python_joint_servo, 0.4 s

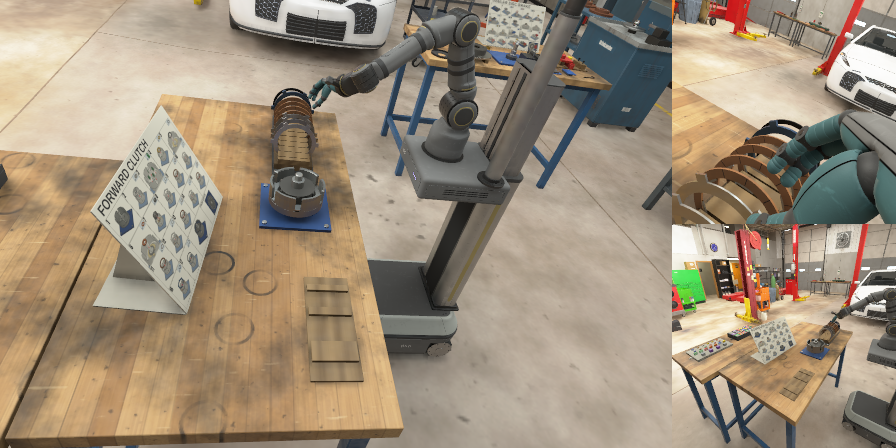R joints -2 13 16 112 -69 60 148, 526 -11 1073, 49 -10 -87, 12 -98 18, 31, tips 13 17 105, 20 61 106, 5 61 105. Torso joints 589. Base. Camera 687 1273 1660, -19 -75 -63, -98 10 17
arm.servo_j([-0.044, 0.229, 0.277, 1.947, -1.211, 1.051, 2.579])
arm.gripper.move(0.031)
arm.move_thumb(0.013, 0.017, 0.105)
arm.move_index(0.020, 0.061, 0.106)
arm.move_middle(0.005, 0.061, 0.105)
torso.move(0.589)
base.move(0.000, 0.000, 0.000)

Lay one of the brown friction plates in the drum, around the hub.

arm.servo_j([0.061, 0.311, 0.180, 1.959, -1.187, 0.875, 2.678])
arm.move_thumb(0.012, 0.017, 0.104)
